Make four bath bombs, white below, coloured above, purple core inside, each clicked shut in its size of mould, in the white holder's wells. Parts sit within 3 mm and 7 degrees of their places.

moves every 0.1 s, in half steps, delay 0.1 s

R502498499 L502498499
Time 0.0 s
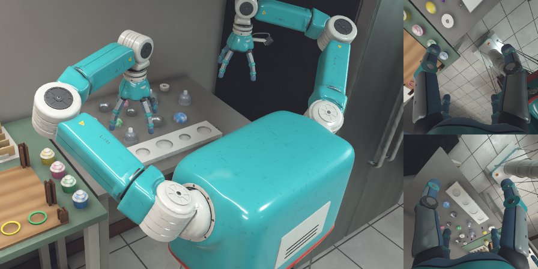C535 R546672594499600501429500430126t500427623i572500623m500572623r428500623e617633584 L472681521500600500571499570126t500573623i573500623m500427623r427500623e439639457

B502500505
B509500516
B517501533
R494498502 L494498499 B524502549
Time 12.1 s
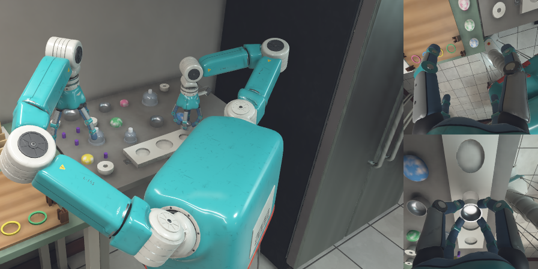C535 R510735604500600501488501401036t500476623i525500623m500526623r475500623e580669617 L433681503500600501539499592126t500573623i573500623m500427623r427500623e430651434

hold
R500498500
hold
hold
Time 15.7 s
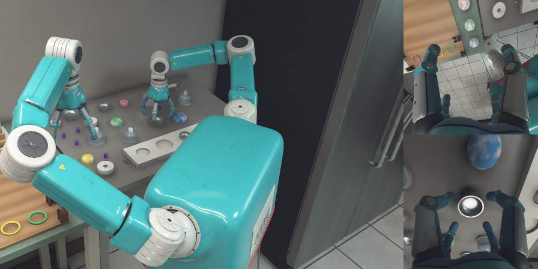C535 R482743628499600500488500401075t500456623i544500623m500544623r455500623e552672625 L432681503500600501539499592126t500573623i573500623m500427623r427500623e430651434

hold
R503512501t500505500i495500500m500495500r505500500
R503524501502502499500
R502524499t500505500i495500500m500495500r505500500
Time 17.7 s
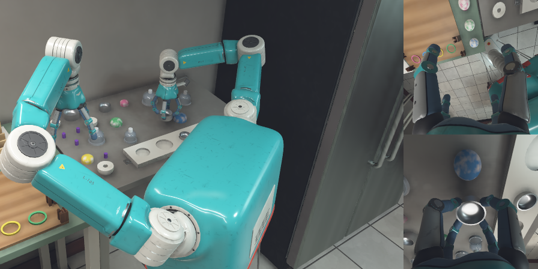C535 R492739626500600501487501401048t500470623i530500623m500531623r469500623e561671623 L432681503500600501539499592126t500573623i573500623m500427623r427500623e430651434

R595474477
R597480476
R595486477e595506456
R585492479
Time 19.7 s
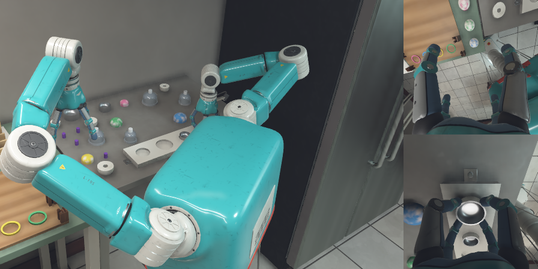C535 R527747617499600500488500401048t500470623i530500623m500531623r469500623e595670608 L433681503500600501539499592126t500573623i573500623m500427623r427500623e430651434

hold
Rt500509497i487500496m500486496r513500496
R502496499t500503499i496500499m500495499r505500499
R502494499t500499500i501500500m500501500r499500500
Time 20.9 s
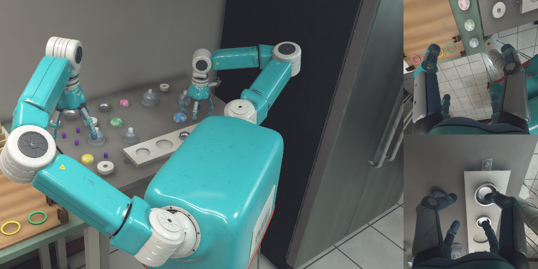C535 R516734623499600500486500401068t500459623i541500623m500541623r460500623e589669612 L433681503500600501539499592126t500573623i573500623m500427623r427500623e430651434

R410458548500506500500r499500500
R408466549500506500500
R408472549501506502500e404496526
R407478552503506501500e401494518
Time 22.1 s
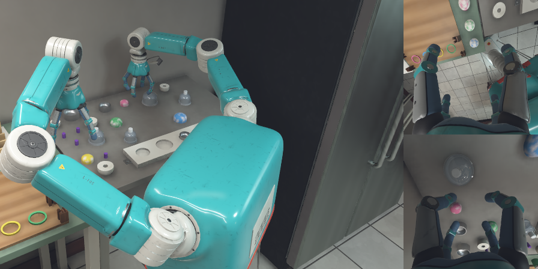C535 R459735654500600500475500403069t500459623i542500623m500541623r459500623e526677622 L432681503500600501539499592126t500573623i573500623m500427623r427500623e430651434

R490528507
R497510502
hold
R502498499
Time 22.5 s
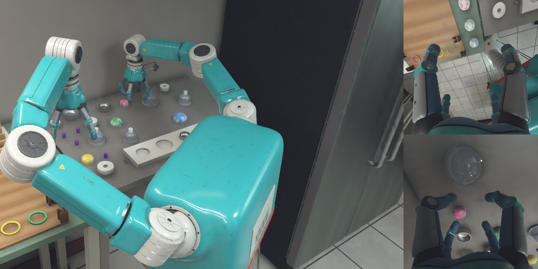C535 R457741655499600500474500403069t500459623i542500623m500541623r459500623e521681621 L432681503500600501539499592126t500573623i573500623m500427623r427500623e430651434

hold
B500500501
B503500511
B507500528
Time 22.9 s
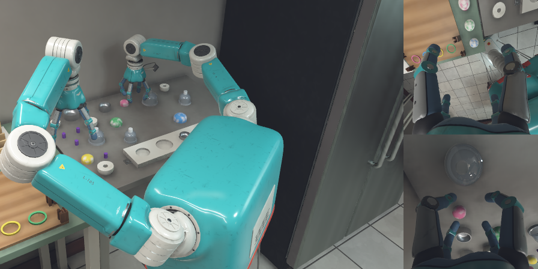C535 R457741655499600500474500403069t500459623i542500623m500541623r459500623e521681621 L432681503500600501539499592126t500573623i573500623m500427623r427500623e430651434

R496498498 B510501543
B510502546
L499498498 B509504536
B505505516
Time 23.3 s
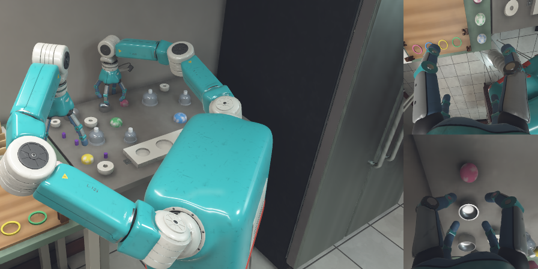C535 R431741647499600500487500401069t500459623i542500623m500541623r459500623e502682621 L426681492500600501527499596126t500573623i573500623m500427623r427500623e432651425

R507496503 L506496501
hold
hold
hold
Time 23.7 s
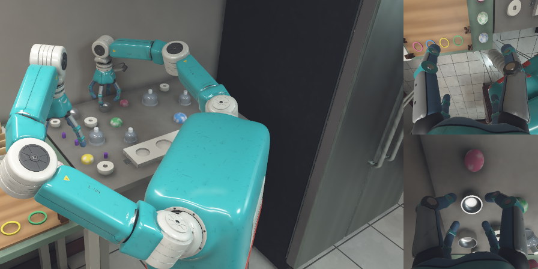C535 R429741646499600500488500401069t500459623i542500623m500541623r459500623e497681621 L426681492500600501526499597126t500573623i573500623m500427623r427500623e433651423

hold
hold
R501518497t500505500i495500500m500495500r505500500 B500500500
R499538496
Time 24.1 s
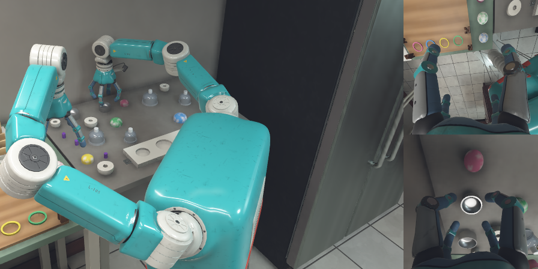C535 R429741646499600500488500401069t500459623i542500623m500541623r459500623e497681621 L426681492500600501526499597126t500573623i573500623m500427623r427500623e433651423

R502536496t500505500m500495500r505500500
R502522499t500505500i495500500m500495500r505500500
Rt500505500i495500500m500495500r505500500
Rt500505500i495500500m500495500r505500500
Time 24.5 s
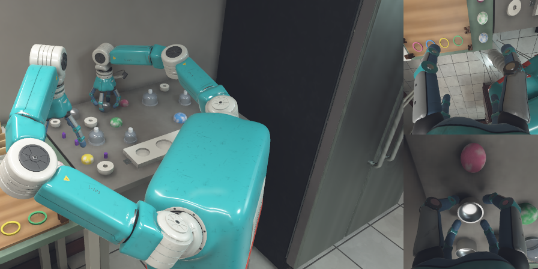C535 R429749646499600500488500401057t500465623i536500623m500535623r464500623e497685621 L426681492500600501526499597126t500573623i573500623m500427623r427500623e433651423

R503496501t500505500i495500500m500494500r505500500
Rt500505500i495500500m500494500r505500500
Rt500505500i496500500m500494500r505500500
Rt500505500i496500500m500497500r506500500
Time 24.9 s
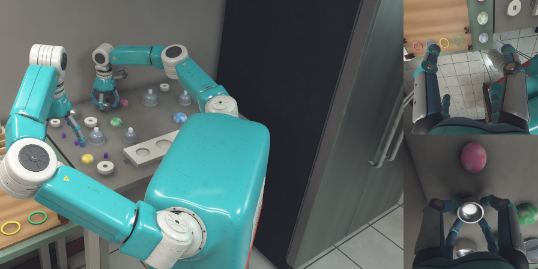C535 R429749646499600500488500401046t500471623i530500623m500530624r470500623e497685621 L426681492500600501526499597126t500573623i573500623m500427623r427500623e433651423

Rt500499500i496500501m500500499r501500500
R502496499t500502499i499500500m500496499r503500499
R502488499t500506498i493500498m500489497r509500497
R504474495t500512496i487500494m500483494r516500494
R512458482t500513495i483500493m500481493r519500493
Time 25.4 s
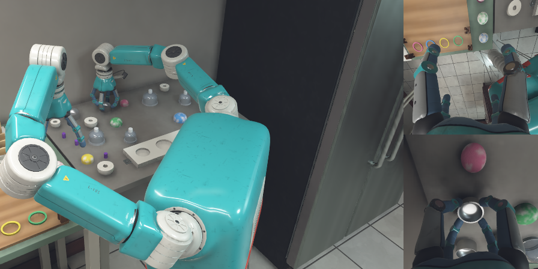C535 R429748646499600500488500401044t500471623i529500624m500529623r471500624e497685621 L426681492500600501526499597126t500573623i573500623m500427623r427500623e433651423

R524448465r518500493
R539448443
R551454425
R555462417
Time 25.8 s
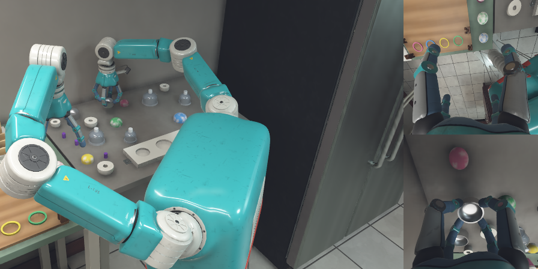C535 R433740640499600500488500401042t500473623i528500623m500528623r472500623e505678624 L426681492500600501526499597126t500573623i573500623m500427623r427500623e433651423

R557470412
R557476412
R558480411
R558484411497500499500
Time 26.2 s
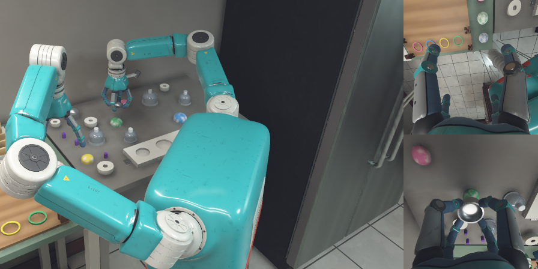C535 R446733620499600501488501401042t500473623i528500623m500528623r472500623e518672627 L426681492500600501526499597126t500573623i573500623m500427623r427500623e433651423

R558488411
R558492411
R558494411499500498500
R558498411e508488497
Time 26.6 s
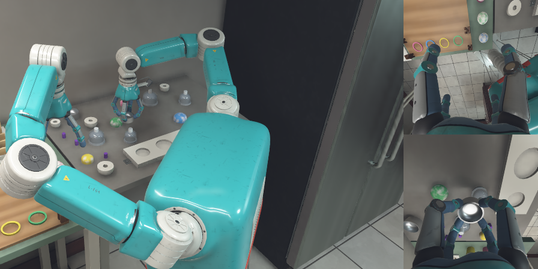C535 R458731601499600500488500401042t500473623i528500623m500528623r472500623e525669628 L426681492500600501526499597126t500573623i573500623m500427623r427500623e433651423

R557502412e499488496
R552508422e492492496
R543512435
R531512456
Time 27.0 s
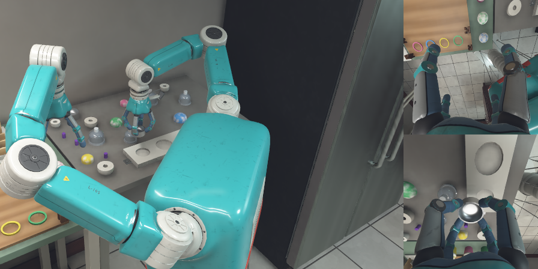C535 R470732582499600501488500401042t500473623i528500623m500528623r472500623e526667627 L426681492500600501526499597126t500573623i573500623m500427623r427500623e433651423

R518510473
hold
R503500498
hold
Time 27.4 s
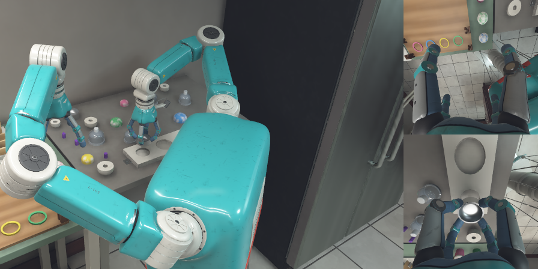C535 R474734576499600500488500401042t500473623i528500623m500528623r472500623e524667627 L426681492500600501526499597126t500573623i573500623m500427623r427500623e433651423

hold
R500520500
R498542501
R498544501
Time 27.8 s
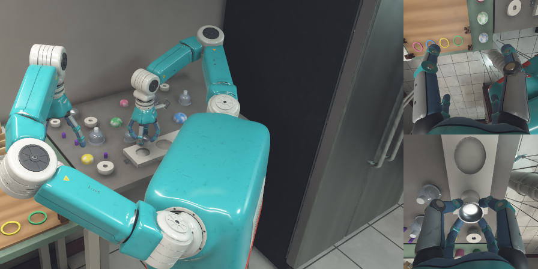C535 R474736576499600500488500401042t500473623i528500623m500528623r472500623e523668627 L426681492500600501526499597126t500573623i573500623m500427623r427500623e433651423

R501534502
R502524499
R502516499
R500510500
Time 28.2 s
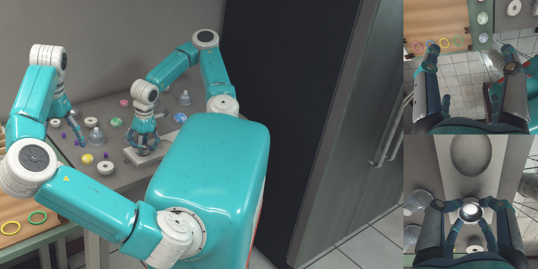C535 R474745576499600500488500401042t500473623i528500623m500528623r472500623e521671627 L426681492500600501526499597126t500573623i573500623m500427623r427500623e433651423

R500506500
hold
hold
R503498501
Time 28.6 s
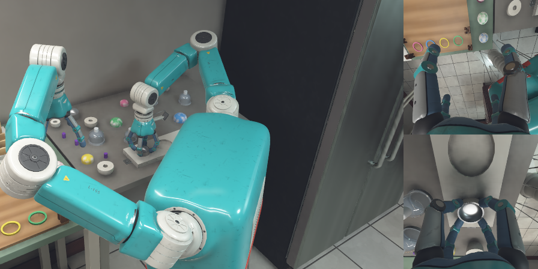C535 R473747576499600500488500401042t500473623i528500623m500528623r472500623e520672627 L426681492500600501526499597126t500573623i573500623m500427623r427500623e433651423

hold
Rt500509497i488500496m500486496r513500496
Rt500503499i496500499m500495499r505500499
R502496499t500499500i501500500m500501500r499500500
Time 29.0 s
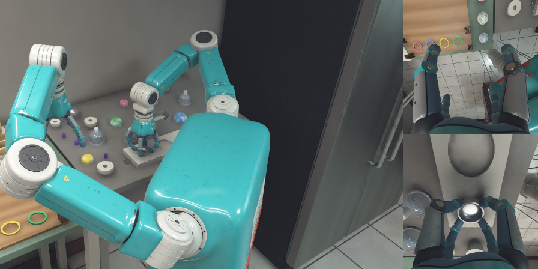C535 R474747576499600500488500401042t500473623i528500623m500528623r472500623e520672627 L426681492500600501526499597126t500573623i573500623m500427623r427500623e433651423

Rt500498500i502500500m500502500r498500500
R502492499t500497500i503500500m500503500r497500500
R502484499t500496500i504500500m500504500r496500500
R499474503t500488500i512500500m500511500r489500500
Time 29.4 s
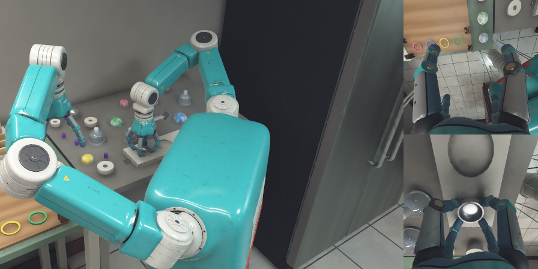C535 R474746576499600500488500401047t500470623i530500623m500531624r470500623e520672627 L426681492500600501526499597126t500573623i573500623m500427623r427500623e433651423

R486462514t500484500i516500500m500516500r484500500
R471452529i514500500
R453458548500502500500t500492500
R437468564
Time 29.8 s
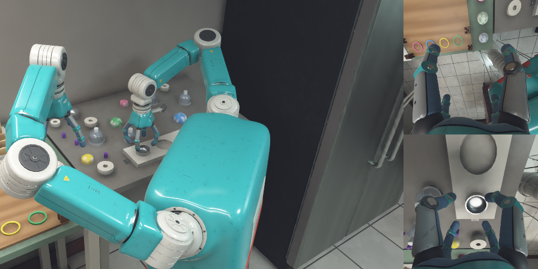C535 R471739579499600500488500401075t500455623i544500623m500544624r456500624e522670627 L426681492500600501526499597126t500573623i573500623m500427623r427500623e433651423

R430480571502502499500e482494495
R426488573503504501500
R425492572
R428498572501502502500
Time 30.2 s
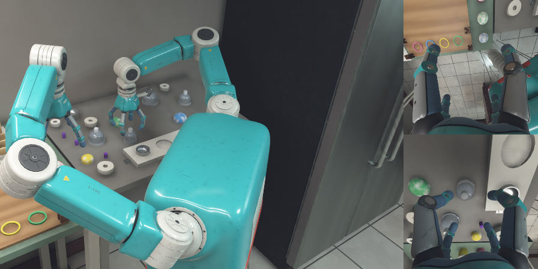C535 R456734594500600501485500401081t500452623i547500623m500547624r453500623e519669626 L426681492500600501526499597126t500573623i573500623m500427623r427500623e433651423

R429500574
R428504572500502500500
R428506572501504502500
R428508572
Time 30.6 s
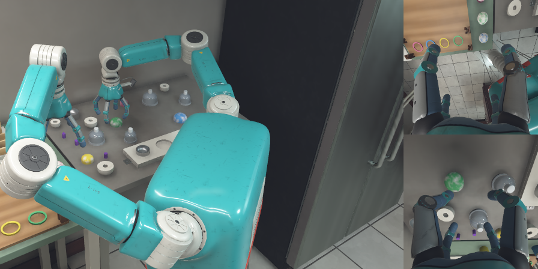C535 R440735610500600500484500401081t500452623i547500623m500547624r453500623e510672625 L426681492500600501526499597126t500573623i573500623m500427623r427500623e433651423

R429512574501502502500
R430516571501502502500
R438520563503504501500
R449518553
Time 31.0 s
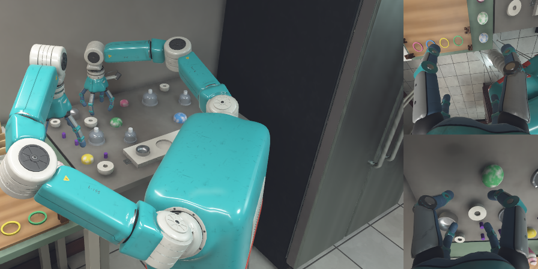C535 R424738626499600500483500402081t500452623i547500623m500547624r453500623e496678619 L426681492500600501526499597126t500573623i573500623m500427623r427500623e433651423

R467514537
R482510519
R492504510
hold
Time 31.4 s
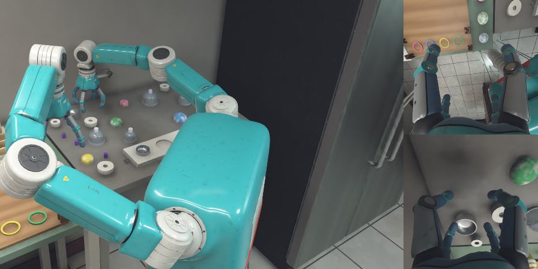C535 R416742634500600500482500402081t500452623i547500623m500547624r453500623e485684613 L426681492500600501526499597126t500573623i573500623m500427623r427500623e433651423

hold
hold
B502500505
B508500516
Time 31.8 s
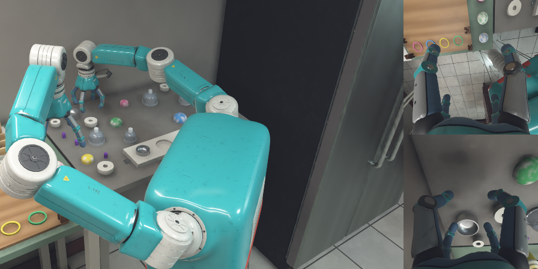C535 R415742634499600501481501402081t500452623i547500623m500547624r453500623e485685612 L426681492500600501526499597126t500573623i573500623m500427623r427500623e433651423

B513501527
R496498498 B513501526
B507502512
R507496503
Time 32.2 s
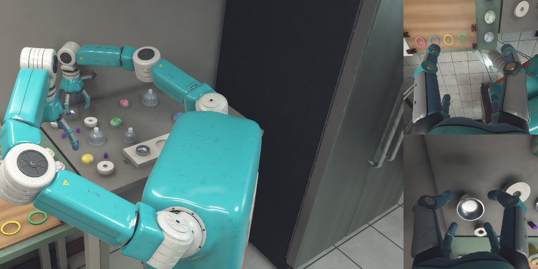C535 R400742627499600501488501401081t500452623i547500623m500547624r453500623e471685610 L421681486500600501519499598126t500573623i573500623m500427623r427500623e433651419

hold
hold
hold
hold
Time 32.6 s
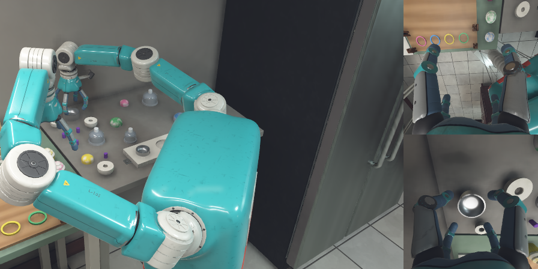C535 R400742627499600501488501401081t500452623i547500623m500547624r453500623e471684611 L422681486500600501519499598126t500573623i573500623m500427623r427500623e433651418

hold
hold
hold
hold
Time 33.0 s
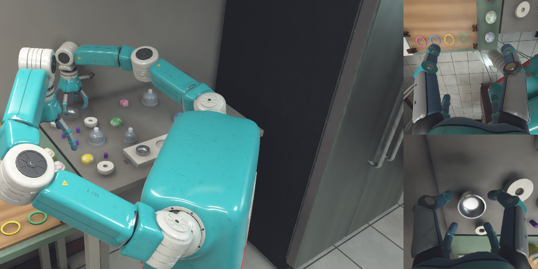C535 R401742628499600501488501401081t500452623i547500623m500547624r453500623e471684611 L422681486500600501519499598126t500573623i573500623m500427623r427500623e433651419

R503512498t500505500i495500500m500496500r505500500 B500500500
R504526495498500501500
R502526496t500505500i495500500m500496500
R501518497t500505500i495500500m500495500r505500500
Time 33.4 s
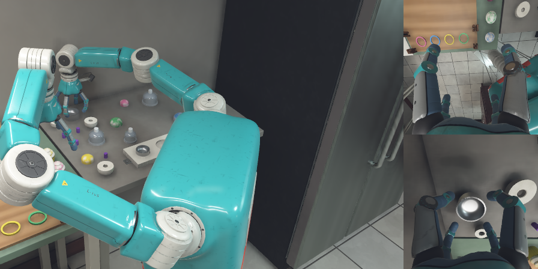C535 R401745627499600500488500401076t500456623i544500623m500545624r456500623e472686611 L422681486500600501519499598126t500573623i573500623m500427623r427500623e433651419

Rt500505500i495500500m500495500r505500500
R502500499t500505500i495500500m500495500r505500500
Rt500505500i495500500m500495500r505500500
Rt500505500i495500500m500494500r505500500
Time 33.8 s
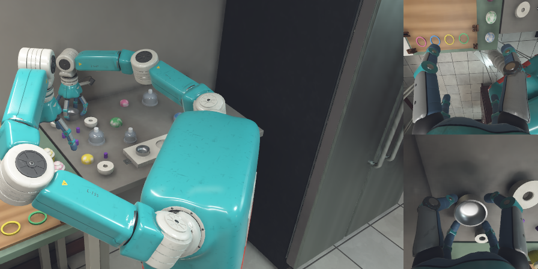C535 R401748627499600500488500401065t500461623i539500623m500540624r461500624e472687611 L421681486500600501519499598126t500573623i573500623m500427623r427500623e433651419

Rt500505500i495500500m500494500r506500500
Rt500505500i495500500m500494500r506500500
Rt500501500i495500500m500499500r501500500
R503494501t500504499i494500499m500493498r507500498
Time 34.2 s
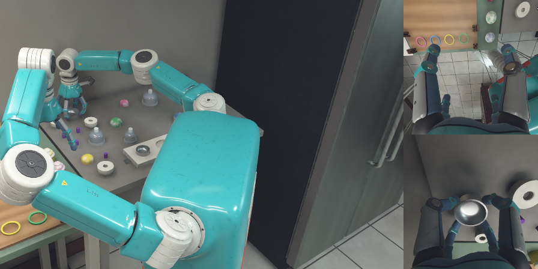C535 R401748627499600500488500401056t500466624i535500623m500536624r465500624e472687611 L421681486500600501519499598126t500573623i573500623m500427623r427500623e433651419

R503486501t500509497i488500497m500486496r514500496
R505474497t500513496i483500495m500480494r520500494
R521460488i483500494m500481494
R543450478r518500494
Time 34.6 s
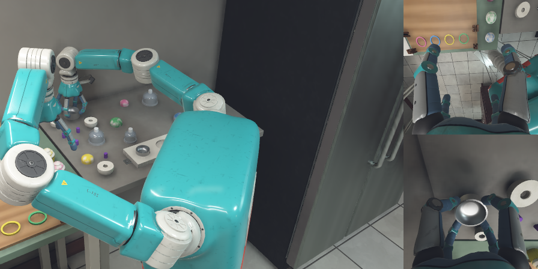C535 R401746627499600500488500401054t500467623i534500623m500535623r466500623e472686612 L421681486500600501519499598126t500573623i573500623m500427623r427500623e433651419

R563444468499498498500
R577446461
R583450455500498500500
R586454452500498500500
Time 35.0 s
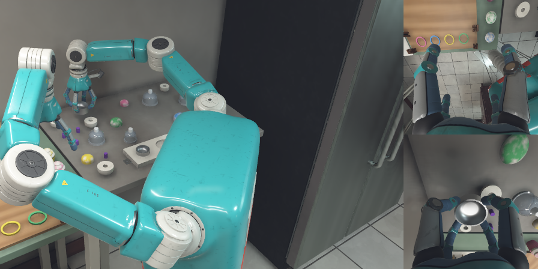C535 R413735621499600500489500401054t500467623i533500623m500534623r466500623e486677621 L421681486500600501519499598126t500573623i573500623m500427623r427500623e433651419

R589460453499496498500
R590464452
R590470452
R592474451498498501500
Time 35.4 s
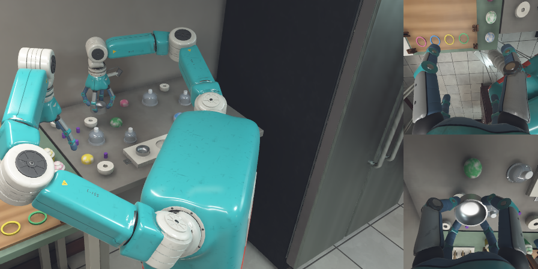C535 R432727610499600501491500400054t500467623i533500623m500534623r466500623e503671627 L421681486500600501519499598126t500573623i573500623m500427623r427500623e433651419

R594482450497496499500
R594490450499496498500
R592502451
R588514451499498498500
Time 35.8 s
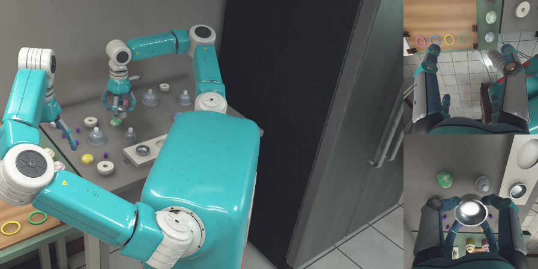C535 R452724600499600500493500400054t500467623i533500623m500534623r466500623e518668630 L421681486500600501519499598126t500573623i573500623m500427623r427500623e433651419

R574530460499496498500
R557538470
R536534481
R519522489
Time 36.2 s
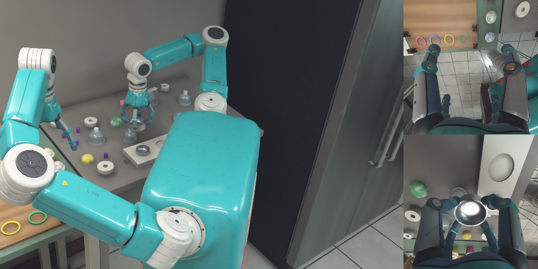C535 R468730591499600501495501400054t500467623i533500623m500534623r466500623e528668630 L421681486500600501519499598126t500573623i573500623m500427623r427500623e433651419

hold
R502500499
hold
hold
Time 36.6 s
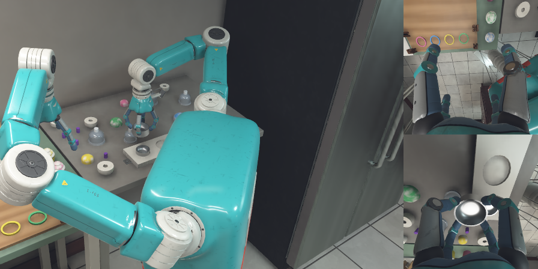C535 R470734590500600500495500400054t500467623i533500623m500534623r466500623e529669630 L421681486500600501519499598126t500573623i573500623m500427623r427500623e433651419

B499500499
B490500494
B476500484
B466500479
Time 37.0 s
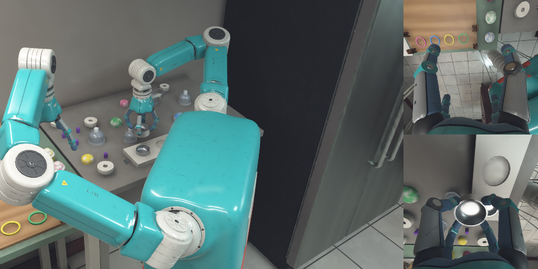C535 R472734590500600500494500400054t500467623i533500623m500534623r466500623e532669630 L422682487501600501520499598126t500573623i573500623m500427623r427500623e434651419

R511494498499500503500 B466499479
B476498482
R494500502
hold
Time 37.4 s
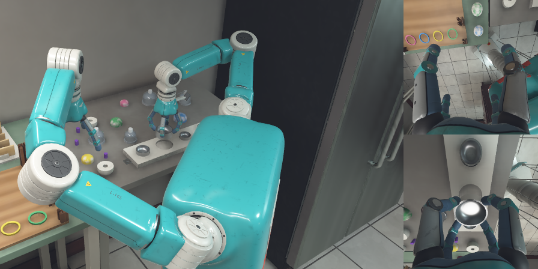C535 R491733589499600500489500401054t500467623i533500623m500534623r466500623e553669626 L436680488500600501525499597126t500573623i573500623m500427623r427500623e443651421

hold
hold
hold
hold
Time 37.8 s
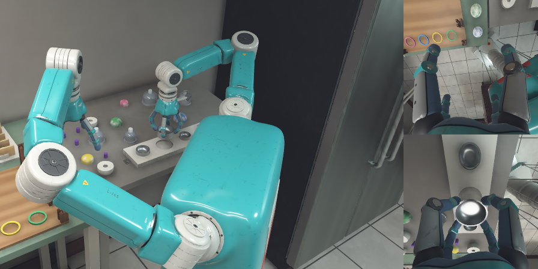C535 R492734589499600500488500401054t500467623i533500623m500534623r466500623e554669626 L436681490500600501526499597126t500573623i573500623m500427623r427500623e443651422

hold
hold
hold
R500520500 B500500500
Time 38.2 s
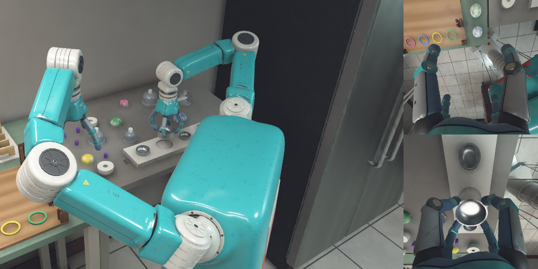C535 R492734590499600500488500401054t500467623i533500623m500534623r466500623e554669626 L436681490500600501526499597126t500573623i573500623m500427623r427500623e443651422

R497544502
R498546501503500501500
R500534500
R502524499500500500500
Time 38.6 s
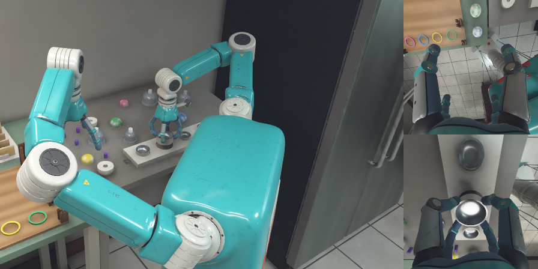C535 R492741590499600501488501401054t500467623i533500623m500534623r466500623e552671626 L436681490500600501526499597126t500573623i573500623m500427623r427500623e443651422

R502516499
R500510500
R502506499
hold
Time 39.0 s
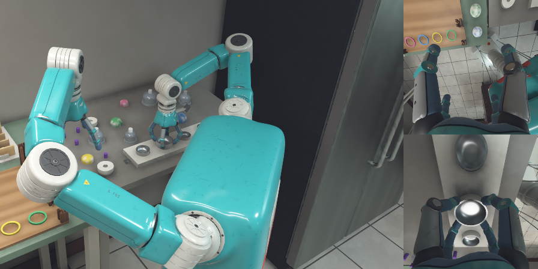C535 R491746590499600501488501401054t500467623i533500623m500534623r466500623e550672627 L436681490500600501526499597126t500573623i573500623m500427623r427500623e443651422

hold
hold
Rt500506498i491500498m500491498r509500498
R500496500t500499500i499500500m500499500r501500500
